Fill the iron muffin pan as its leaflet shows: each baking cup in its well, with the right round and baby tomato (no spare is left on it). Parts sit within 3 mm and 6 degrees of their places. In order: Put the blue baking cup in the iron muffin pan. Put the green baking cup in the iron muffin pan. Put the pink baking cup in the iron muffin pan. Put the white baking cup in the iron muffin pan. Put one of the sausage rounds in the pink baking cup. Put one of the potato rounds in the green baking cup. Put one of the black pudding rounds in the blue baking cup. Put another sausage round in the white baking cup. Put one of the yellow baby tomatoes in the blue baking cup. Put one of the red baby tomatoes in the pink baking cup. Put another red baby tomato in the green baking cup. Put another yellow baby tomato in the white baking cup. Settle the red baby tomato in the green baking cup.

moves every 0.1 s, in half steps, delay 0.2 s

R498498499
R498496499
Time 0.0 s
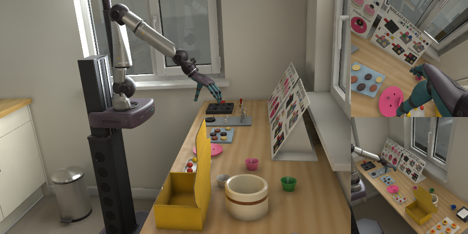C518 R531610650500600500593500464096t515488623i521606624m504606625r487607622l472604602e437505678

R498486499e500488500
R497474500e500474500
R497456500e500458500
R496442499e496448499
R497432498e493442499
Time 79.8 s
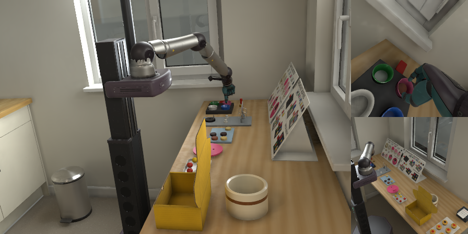C518 R573659800500600500523500597025t516520625i515575625m507544569r490541561l478540555e526550719

Rr500500502l501499502
Rr500500502
R497494498r500500502l500500501
R495480491498502499500l500500501
R491464480500504500500m500500501r500499501
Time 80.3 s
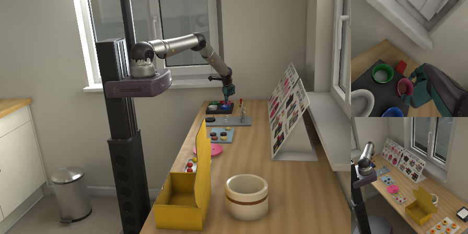C518 R573659800500600500523500597028t515517625i515577625m507544574r490541564l479539559e526550719

R478448457500510500500
R462442432500518500500
R445446408500526500500
R431454391500530500500
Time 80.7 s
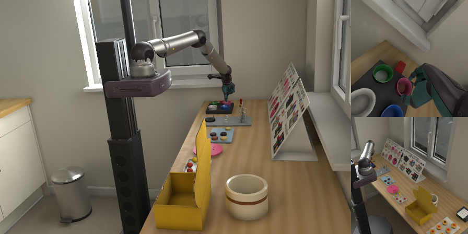C518 R571653795500600500528500596028t515517625i515577625m507544574r490540566l479539560e528539716

R424462381500534500500
R420470375499536502500
R423476372497540500500
R430482370497542500500e527464402
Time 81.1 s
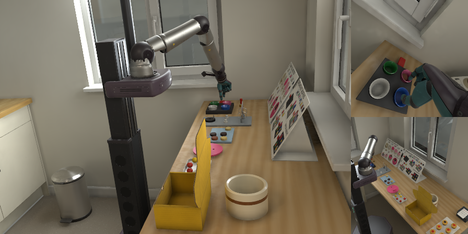C518 R562647780500600501542499591028t515517625i515577625m507544574r490540566l479539560e533524700

R439488365497544500500
R451492362499544502500
R467496359500544500500
R481500357500544500500
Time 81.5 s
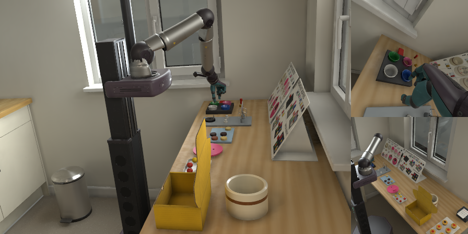C518 R552644760500600500562500579028t515517625i515577625m507544574r490540566l479539560e538519684

R496504354500544500500
R510506355500544500500e510504401
R522510357500544500500e507508401
R531514358500542500500e503512403
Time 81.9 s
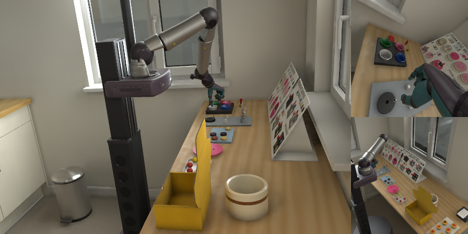C518 R549644737500600500579500562028t515517625i515577625m507544574r490540566l479539560e540519669

R534520361499538502500e499514408
R537526366500534500500e498518406
R531530377500530500500e496522415
R526532393500526500500e496526425
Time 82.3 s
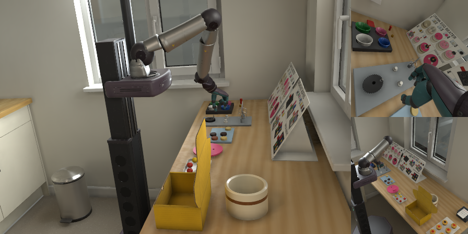C518 R554647716500600500590500543028t515517625i515577625m507544574r490540566l479539560e540521653

R519530415498518499500e498526442
R511530437498512499500
R504522460
hold
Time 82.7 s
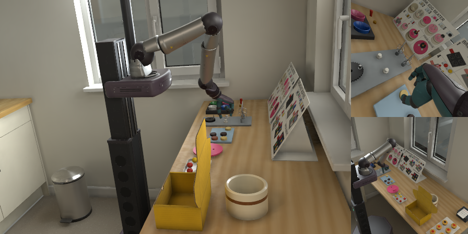C518 R559652700500600500595500531028t515517625i515577625m507544574r490540566l479539560e540525643

R497504490500502500500
hold
R498498499
hold
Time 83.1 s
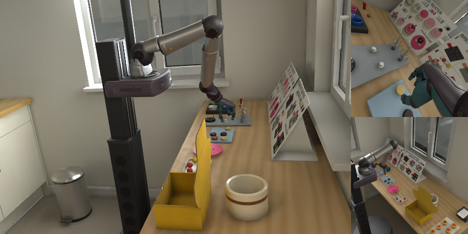C518 R559654696500600500596500529028t515517625i515577625m507544574r490540566l479539560e540527641

R498502499
R498524499
R498548499
R498562499
R497562498
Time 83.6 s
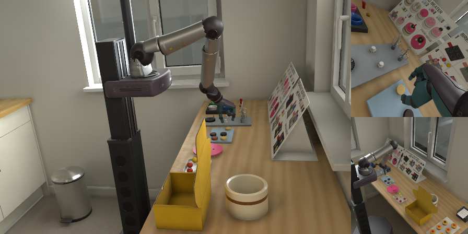C518 R559658696500600500596500529028t515517625i515577625m507544574r490540566l479539560e541529641

R498542499
R497524498
hold
hold
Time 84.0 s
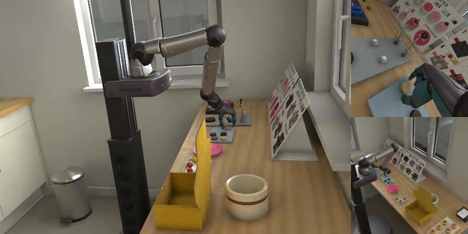C518 R559665696500600500596500529028t515517625i515577625m507544574r490540566l479539560e543537642

hold
hold
Rt499512500i500488500
Rt500504500i501496500m500500499
Rt500505499i501495499m500500497r500501498l500500498
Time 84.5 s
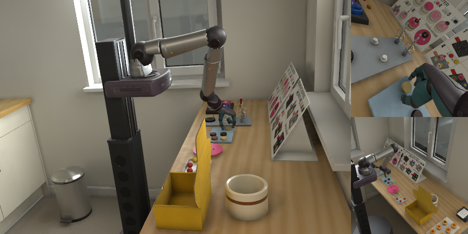C518 R559665696500600500596500529024t515520625i515574626m507544574r490540566l479539560e543538641

Rt500505500i500494500m499500500r500500501l501500500
Rt500504500i499496500r500500501l500500501
Rt500504500i500495500m500500502l500500501
hold
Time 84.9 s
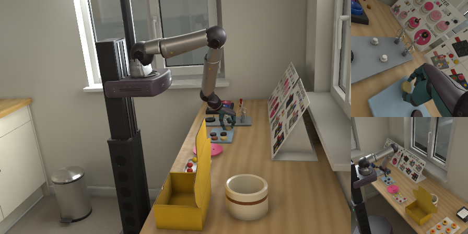C518 R559665696500600500596500529017t515525625i515569626m506544574r490540566l479539559e543538641

Rt501506499i501493499m500500498r500500498l500500498
Rm500500497r500500497l501500497
Rt500506499m500500497
Ri500494499m500500497r500500497l500501498
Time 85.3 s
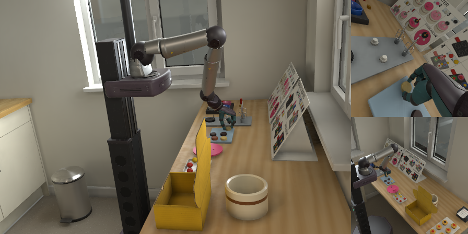C518 R559665696500600500596500529015t515525625i515567626m506544572r490540564l479539558e543538641

Rm500500497r500501498
Rt500506499l500501498
Ri501494499r499501499
hold
